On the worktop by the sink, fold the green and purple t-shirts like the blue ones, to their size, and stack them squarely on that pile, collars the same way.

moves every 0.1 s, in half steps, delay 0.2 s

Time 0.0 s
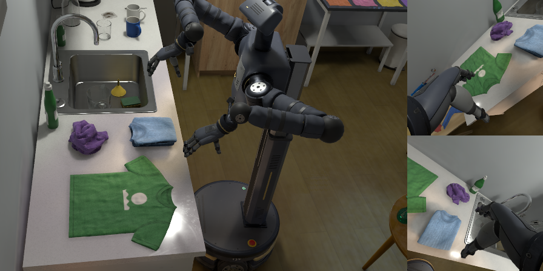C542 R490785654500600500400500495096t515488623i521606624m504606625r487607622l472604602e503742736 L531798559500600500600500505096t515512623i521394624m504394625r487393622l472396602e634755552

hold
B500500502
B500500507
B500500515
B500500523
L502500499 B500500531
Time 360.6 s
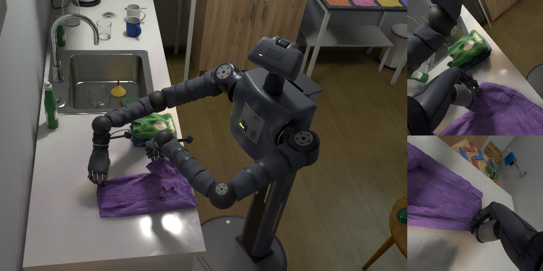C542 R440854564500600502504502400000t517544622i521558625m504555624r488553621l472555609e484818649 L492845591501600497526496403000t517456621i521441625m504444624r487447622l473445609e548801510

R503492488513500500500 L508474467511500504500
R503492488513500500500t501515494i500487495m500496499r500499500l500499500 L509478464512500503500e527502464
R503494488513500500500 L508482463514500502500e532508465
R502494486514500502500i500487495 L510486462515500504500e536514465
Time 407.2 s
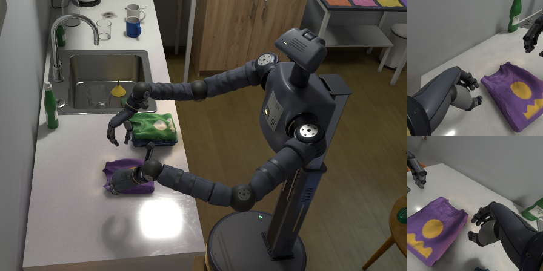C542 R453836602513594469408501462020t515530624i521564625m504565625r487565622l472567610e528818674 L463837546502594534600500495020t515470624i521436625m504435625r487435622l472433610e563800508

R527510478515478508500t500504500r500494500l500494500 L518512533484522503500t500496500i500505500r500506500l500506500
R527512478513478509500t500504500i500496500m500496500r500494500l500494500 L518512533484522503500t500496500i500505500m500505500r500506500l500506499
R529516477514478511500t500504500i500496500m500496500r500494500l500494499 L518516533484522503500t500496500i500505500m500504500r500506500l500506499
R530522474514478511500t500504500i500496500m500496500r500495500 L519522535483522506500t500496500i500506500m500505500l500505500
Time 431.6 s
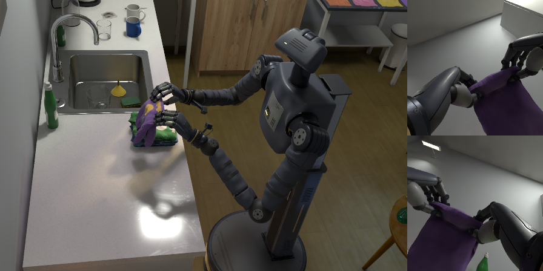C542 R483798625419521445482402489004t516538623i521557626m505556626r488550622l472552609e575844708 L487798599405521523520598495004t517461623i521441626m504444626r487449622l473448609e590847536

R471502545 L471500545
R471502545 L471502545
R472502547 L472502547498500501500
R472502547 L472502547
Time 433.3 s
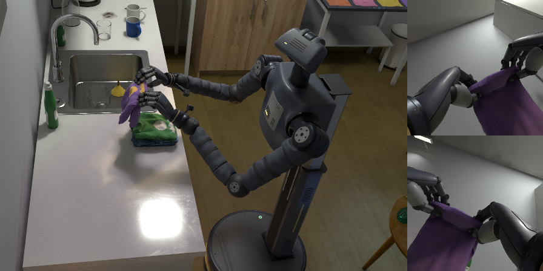C542 R465800654419521445482402489004t516538623i521557626m505556626r488550622l472552609e576843710 L469800628405521523520598494004t517461623i521441626m504444626r487449622l473448609e570838557

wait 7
R500506500 L502504499e499498494
R502512499501500502500 L502510499e497496488
R504518498 L504518498502502499500e497496484
R506522499 L506522499e499498485
R511526499 L510526497e505504488
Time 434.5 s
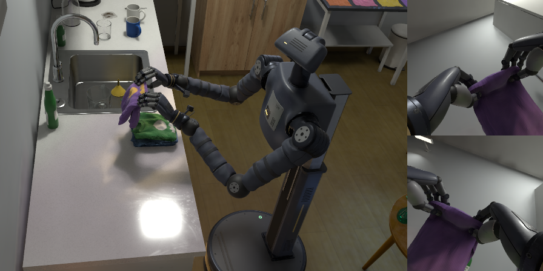C542 R465802654419520446483402488004t516538623i521557626m505556626r488550622l472552609e576844708 L470802628405521523520598494004t517461623i521441626m504444626r487449622l473448609e570838555

R516528501 L516526501e511510495
R522526505 L522526505
R525524506 L527524505
R527524505502498499500 L527524505
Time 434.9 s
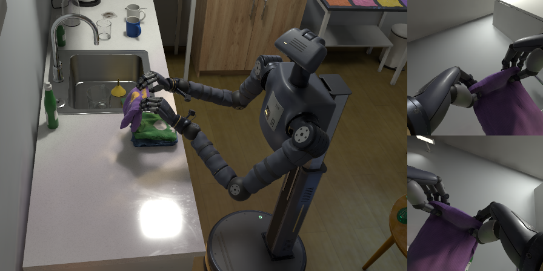C542 R467808654419520446483402488004t516538623i521557626m505556626r488550622l472552609e580848704 L472807628405521524520598495004t517461623i521441626m504444626r487449622l473448609e571839553

R527524505 L527524505
R527524505501500497500 L525524506499500498500
R525524506501500497500 L525524506498500496500
R525524506503500496500 L525524506500500496500
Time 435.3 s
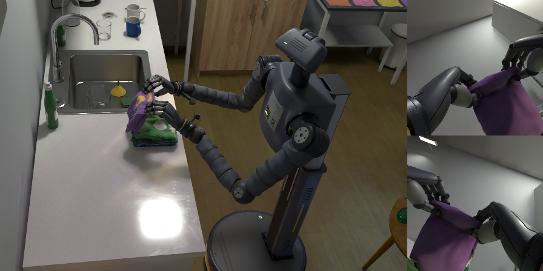C542 R473813655419521445483402487004t516538623i521557626m505556626r488550622l472552609e587850703 L478813629405521524520598495004t517461623i521441626m504444626r487449622l473448609e575842552

R524524504503500496500 L527524505500500496500
R524524504503500496500 L524524504498500496500r500502499
R524524504503500496500 L524524504497500495500
R521522503505500496500 L521522503499500494500i499516494
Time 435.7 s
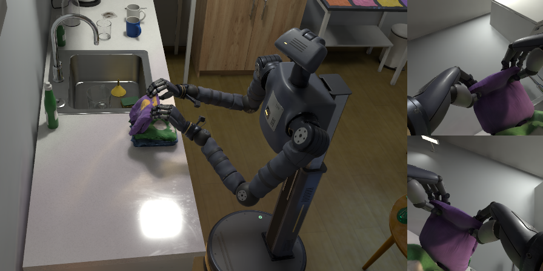C542 R478818656420524446480403486004t516538623i521557626m505556626r488550622l472552609e594850703 L484818630406524524524597494004t517461623i521441626m504444626r487449622l473448609e580845552

R517518503505500496500 L517520503500500496500
R512514503503500496500 L512516503498500496500
R510510502501500497500 L510510502
R504506500
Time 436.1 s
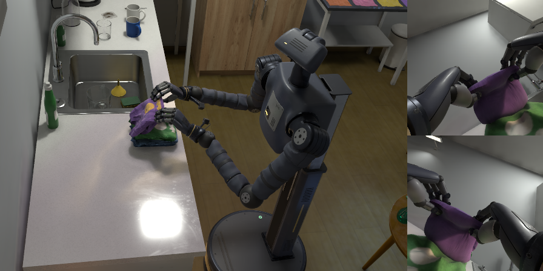C542 R483823657420528447477404483004t516538623i521557626m505556626r488550622l472552609e600850704 L488823631407528524527596493004t517461624i522441626m504444626r487449622l473448609e584847552

R502502499
hold
hold
hold
hold
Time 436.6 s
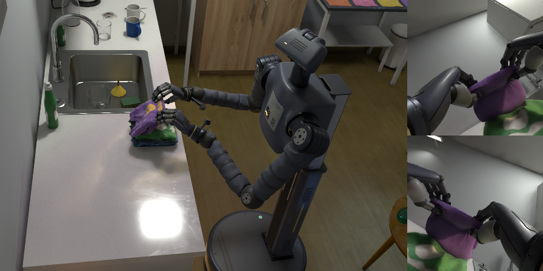C542 R484824657420529447476404483004t516538623i521557626m505556626r488550622l472552609e602850704 L489824631407529524528596493004t517461624i522441626m504444626r487449622l473448609e585848552

R503502501 L503504501501500497500
R504506500501500497500 L505508502
R509512500502500495500 L510510502498498496500
R512514501502500495500 L512514501497498495500
R514518502504500494500 L512518503499500494500e507502496
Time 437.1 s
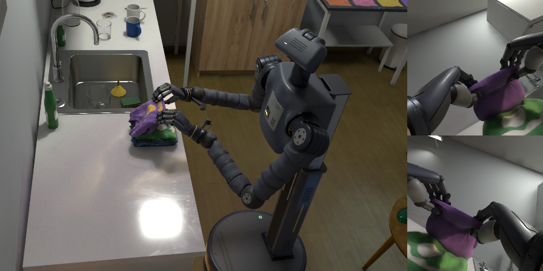C542 R484825657421530447476405483004t516538623i521557626m505556626r488550622l472552609e602850704 L489825631408530524529595493004t517461624i522441626m504444626r487449622l473448609e586848552

R517522503505500493500r500499500 L515522504498500492500
R517522503505500493500 L517522503498500492500
R517522503505500493500 L518524505497500490500
R518520500505500491500 L517522503497500490500l500501500
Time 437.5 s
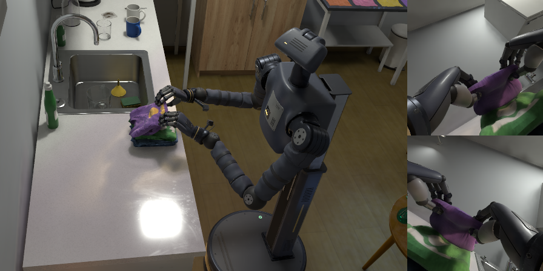C542 R487829658422535448471406480004t516538623i521557626m505556626r488550622l472552609e606848707 L492829632409534523533594492004t517461624i522441626m504444626r487450622l473448609e588849552

R519522502505500491500 L517522503497500490500
R517522503506500490500 L517522503497500490500
R517520503506498490500m500492497 L517520503497500488500
R514518502505498493500 L515518504497500490500
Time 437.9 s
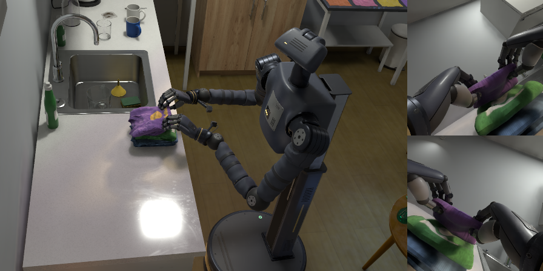C542 R491835658425542449465409477004t516538623i521557626m505556626r488550622l472552609e610845711 L496835632412542522541591490004t517462624i522442626m504444626r487450622l473449609e591851552

R512516503505500493500t501521492i499486495 L512516503498500492500
R510512502505500493500 L510512502498500492500
R507508501l500499500 L507508501
R504504500501500497500t501522491i499486494m500492496r500498500 L504504500499500498500
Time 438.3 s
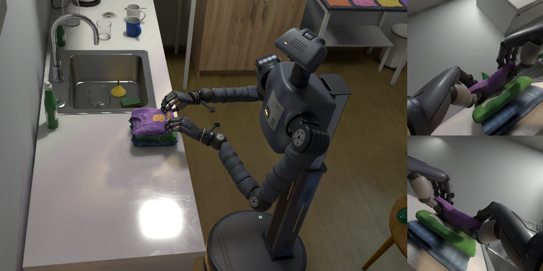C542 R495839659428549451460413473004t516537624i521556626m504555626r488550622l472552609e612841716 L499839633415549521547587489004t517462624i522442626m504444626r487450622l473449609e594852552

hold
hold
Ri498486495r500499499
hold
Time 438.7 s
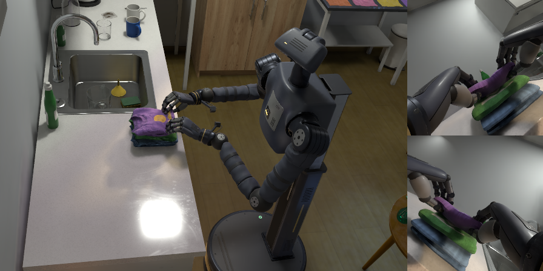C542 R495839659429550451458414472004t516537624i522556626m504555626r488548622l472551609e612840718 L500839633416550521549587488004t517462624i522442626m504444626r487450622l473449609e594852552

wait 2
Rt501523491
Rl500499500
hold
Ri498485494
R500498500t501521492i499486495m501493497l500501500 L500498500t501480492i498514495r500501500l500499500
R499494498t500513496i500492497m501497498r500504500l499505500 L500494500t500489496i499509497m500503498r500497500l499495500
R499492498t499499499i500502499m500505499r500508500l499513501 L499492498t499502500i499499499m500495500r500489500l499488501
R500494500t499494500i499507499m500508499r500511500l500514500 L497494499t499507500i500495499m500492499r501491499l499488500
R500496500r500509500l502506499 L500494500t499508500i500495499r501491499l500493500
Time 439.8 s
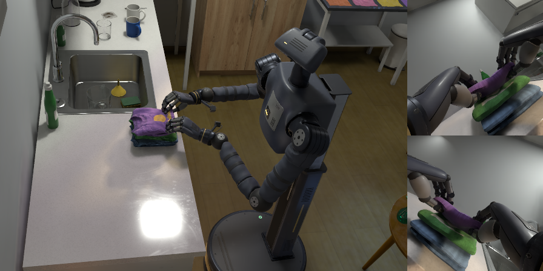C542 R495839659429550451458414472005t516537624i522556626m504556626r487551622l472553609e612839719 L500839633416550521548587488005t516462624i521442626m504444626r487448622l472446609e594852552

R500494500t499490500i500509499m500508500r500510500l501507499 L500494500t499510501i500492500m500493500r500492500l501493499
R500494500i500506500r500509500l500507500 L500494500t499507500m500494500r500492500l501493500
R500496500t500494500i500506500m500506500r500508500l500509500 Lt500505500i500495500m500495500r500493500l500492500
R500496500t500495500i500505500m500505500r500507500l500507500 L500496500t500505500i500495500m500494500r500494500l500493500
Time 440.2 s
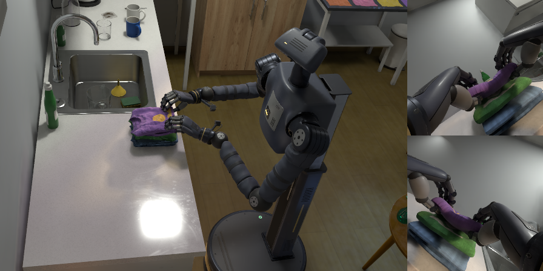C542 R495838659429550451458414472019t515530624i521564625m504564625r487562622l473563609e611839720 L500838633416550521549587488020t515471624i521436625m504436625r488437621l472436609e594852552

R499494498t500495500i500505500m500505500r500505500l500506500 L500494500r500495500l500495500
R499494498t500495500i500505500m500505500r500505500l500505500 L500494500t500505500i500495500m500495500r500495500l500495500
L500496500t500503500i500497500r500497500l500497500
R500498500
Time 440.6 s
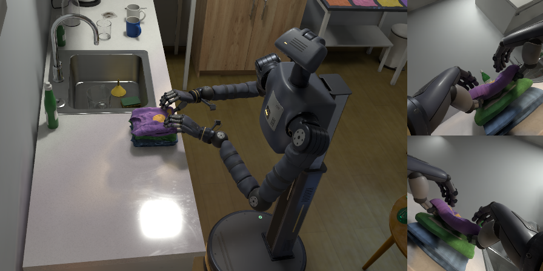C542 R495837659429551451458414472035t515522624i521572625m504572625r487572622l472574609e611838721 L500836633416550521549587488035t515478624i521428625m504428625r488428621l472426609e594852553

L499498498
hold
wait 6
R505500502 L506500499
R512500505 L513500500
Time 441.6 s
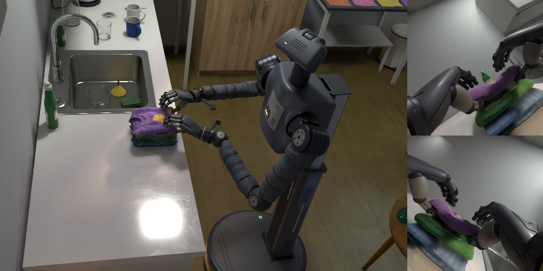C542 R495836659429550451458414472040t515520624i521574625m504574625r487575622l472577609e611838721 L499836633416550521549587488040t515480624i521426625m504426625r488425621l472423609e593852553

R519498506501500502500e526506485 L521500501e505502493
R524498508t500499500r500501500l500501500e533506482 L526500498t500501500i500499500r500499500l500499500
R529500510e540502485 L530500497
R533500513500502500500t500498500i500501500m500501500r500501500l500501500e542496491 L535500499t500502500i500499500m500499500r500498500l500498500
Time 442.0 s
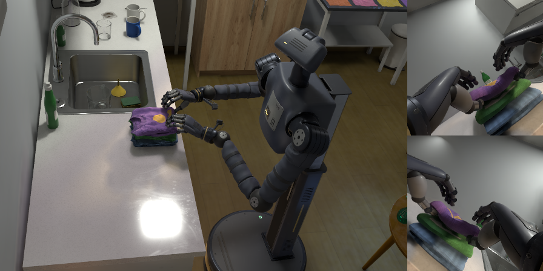C542 R498836660428550452459413472040t515520624i521574625m504574625r487575622l472577609e614838720 L503836633416550521548587488040t515480624i521426625m504426625r488425621l472423609e594852552

R536500514t500499500r500501500l500501500e543492492 L538498499i500499500r500499500l500499500
R536496514t500497500i500503500m500503500r500503500l500503500e541490493 L538498499t500503500i500497500m500497500r500497500l500497500
R533494513e537486498 L537494498499500498500r500498500
R531492514501500497500t500497500i500504500m500504500r500503500l500503500e534480506 L534490497498500496500t500503500i500497500m500496500r500497500l500497500
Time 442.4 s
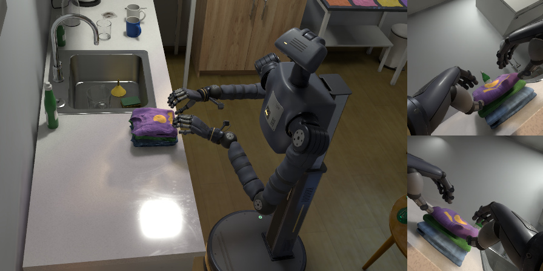C542 R505836663428550452458414472043t515518624i521575625m504575625r487576622l472578609e622837718 L510836633416550521549587488042t515482624i521425625m504425625r488424621l472422609e599853550

R528490513r500502500l500502500 L530490497498500496500i500498500
R525488510501500497500t500497500r500502500l500502500 L526490498498500496500t501502500i500498500r500497500l500498500
R517490507m500501500r500502500 L520490499i500498500m500499500r500498500
R512492505502498499500 L515492499501500497500
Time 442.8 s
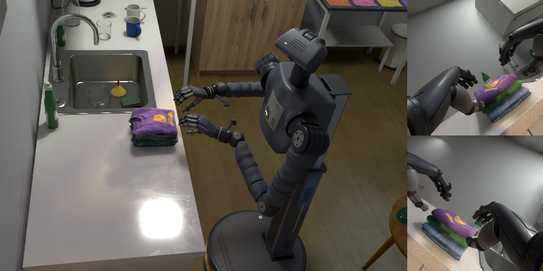C542 R511834666428551453457414472050t515515624i521579625m504579625r487579622l472581609e630834718 L517834632417552520550585487049t514485624i521421625m504421625r487421621l472419609e602855549

Lt500501500
R502500499502500499500
R500500500
hold
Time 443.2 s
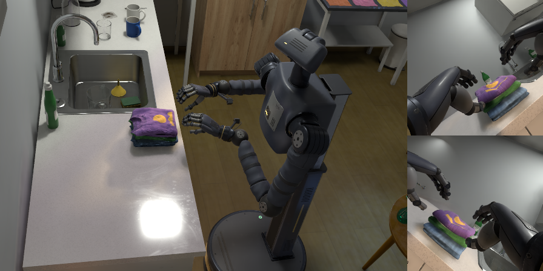C542 R514833667429552453457415471052t514513624i521580625m504580625r487581622l472582609e633831719 L520833632418553521552585487051t515486624i521420625m504420625r487419621l472418609e604855549

hold
R502496504t501498500i500502500m500502500r500502500l500502500 L502496495t500502500i500498500m500498500r500498500l500498500
R502490508t501496500i500505500m500504500r500504500l500505500 L505490488t500504500i500496500m500496500r500496500l500496500
R503486514t500495500i500506500m500505500r500505500l500505500 L509486482t500505500i500495500m500495500r500495500l500495500
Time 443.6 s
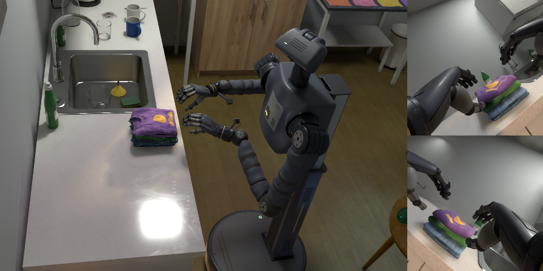C542 R514833667429553453456415470052t514513624i521580625m504580625r487581622l472582609e633830720 L520833632418553521552585487052t515487624i521420625m504420625r487419621l472417609e604855549

R504482518t500497500i500503500r500503500 L513480476r500497500
R507476523t500493500i500507500m500507500r500507500l500506499 L516476468t500507500i500493500m500493500r500493500l501497500
R506472526t500497500i500503500m500503500r500503500l500503500 L516474465t500504500i500497500m500496500r500497500l501497499
R505470529t500490500i500510500m500510500r500509500l500508497 L518472464t500510500i500491500m500490500r500491500l500492497e502492468
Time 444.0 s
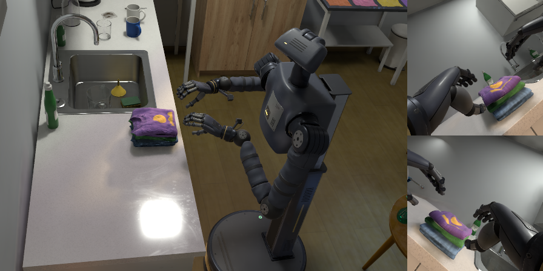C542 R514830670429553453456415470062t515509624i521585625m504585625r487586622l472588609e633828721 L522830628418553521552585487061t515491624i521415625m504415625r487414621l472412609e605855546

R505472529t500497500i500503500m500503500r500503500l501501499 L517470463t500504500i500497500m500496500r500496500l500495498
R507472528t500490500i500509500m500510500r500510500l500508497 L517470463498500501500t500510500i500490500m500490500r500490500l500491496
R507472528499500498500t500496500i500503500m500503500r500503500l500504498 L516472465t500504500i500496500m500496500r500495500l500496498
R506474526t500490499i500508500m500510500r500510500l499510496 L516476468t500509499i499493500m500490500r500490500l500493496
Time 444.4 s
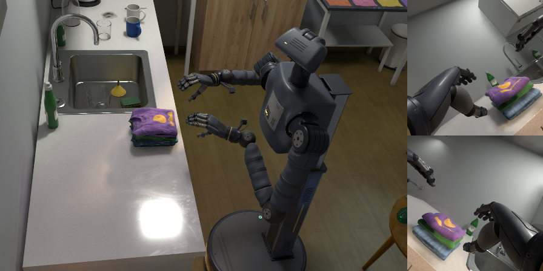C542 R516823677429553453456415470078t515501624i521593625m504593625r487593622l473592608e635824724 L526823620418553521552585487078t515500625i521407626m504406625r487406622l472405607e606854540

R504478522t500496500i500504500m500504500r500504500l499506497 L514478473t500505499i500495499m500495500r500495500l500496498
R503484516t500493499i500507499m500508500r500508500l500507497 L510484480t500507498i500494498m500493500r500494500
R501490511l499506497 L506488486l500499499
R500494504 L503494492l500498499
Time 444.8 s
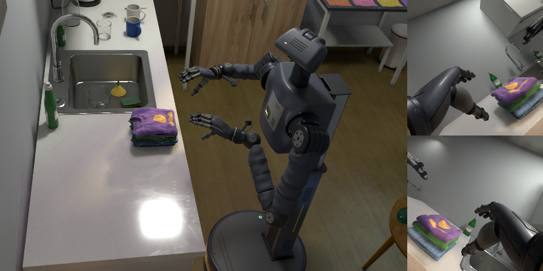C542 R517818682430553453456415470096t515491624i521602625m504602625r487603622l472599605e637819727 L529818613418553520551585487096t515509624i521398626m504397625r487396622l472397603e608852534

hold
R500500500 Ll500499500
hold
hold
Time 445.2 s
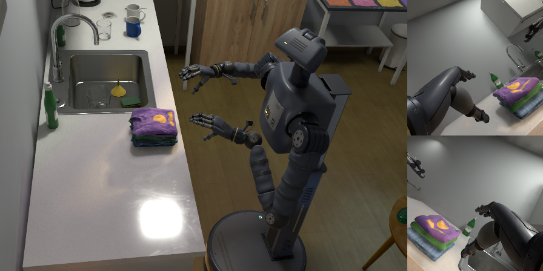C542 R517817683430553453456415470096t515488623i521606624m504606625r487607622l472604602e638818727 L530817612418553520551585487096t515513623i521399626m504394625r487393622l472395602e608852533

hold
hold
hold
hold
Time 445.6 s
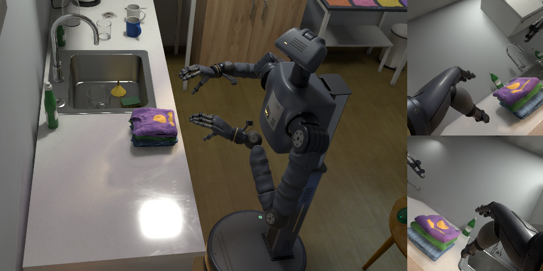C542 R517817683430553453456415470096t515488623i521606624m504606625r487607622l472604602e638818727 L529817612418553520551585487096t515513623i521399626m504394625r487393622l472396602e608852533

hold
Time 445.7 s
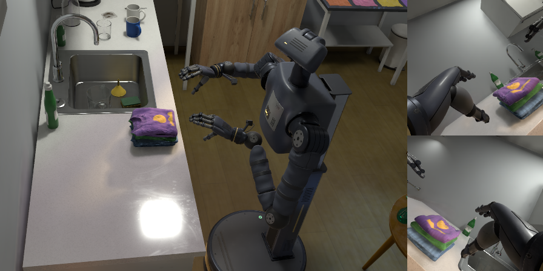C542 R517817683430553453456415470096t515488623i521606624m504606625r487607622l472604602e638818727 L529817612418553520551585487096t515513623i521399626m504394625r487393622l472396602e608852533

hold
hold
hold
hold
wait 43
done
